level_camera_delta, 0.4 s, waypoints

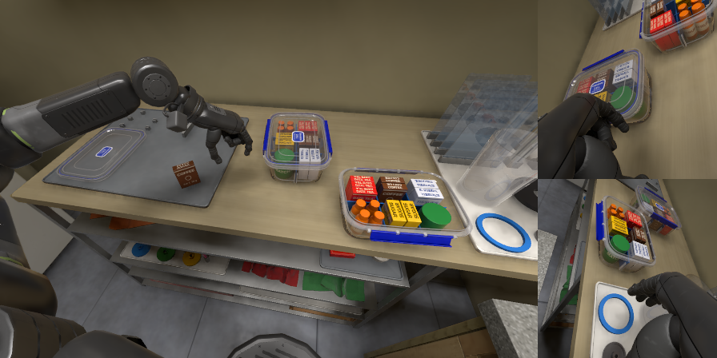R 594 316 162, -1 100 0, -83 -1 56, 96, tips 15 -12 123, 21 106 124, 4 106 125, -13 107 122, -28 104 102. L -98 354 409, 1 100 1, -93 1 -37, 36, tips 15 -11 124, 15 -82 125, 6 -43 74, -10 -40 66, -21 -39 60. Base. Head 19 43. Camera 1337, -2 73 68, 100 3 0

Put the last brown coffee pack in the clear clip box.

R500499500500500500500t500500500i500500500 L363515520499488501501t500500500i500500500m500500500r500500500l500500500 B500500500
